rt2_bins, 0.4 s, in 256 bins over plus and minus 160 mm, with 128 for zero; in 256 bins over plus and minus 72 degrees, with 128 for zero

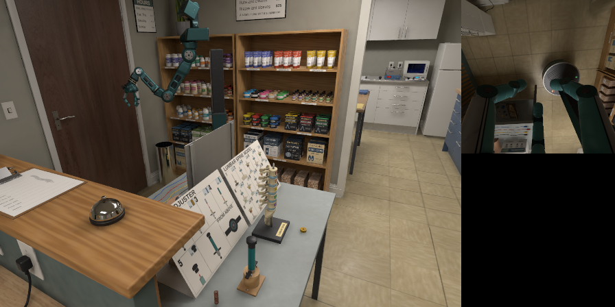R 518 17 371, 1 0 -100, -92 -38 -1, 48, tips 0 -32 152, 28 16 152, -28 16 152. Base. Camera -28 2135 780, -8 -92 -37, -100 9 -3

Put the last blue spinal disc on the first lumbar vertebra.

0 129 129 128 128 128 128 172 128 128 128 128 128 128 128 128 128 158 129 136
